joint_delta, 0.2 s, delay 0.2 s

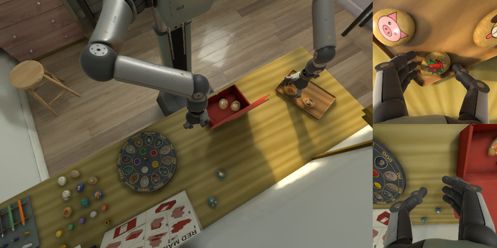R joints 104 36 -116 102 -71 7 64, 528 -201 170, 0 0 -100, -1 100 0, 31, tips 0 -25 145, 23 24 147, 0 23 147, -23 24 147. L joints 88 43 -123 70 -58 10 -79, 575 401 24, -2 1 -100, 94 -33 -2, 75, tips 0 47 145, 23 -46 147, 0 -46 146, -23 -46 146. Torso joints 775. Base. Camera 774 -355 976, -31 13 -94, 48 88 -4

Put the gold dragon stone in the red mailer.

R500500500500500500500499t500500500m500500500r500500500 L499497499496499502499491t500496500i500505500m500505500r500505500 B500500500
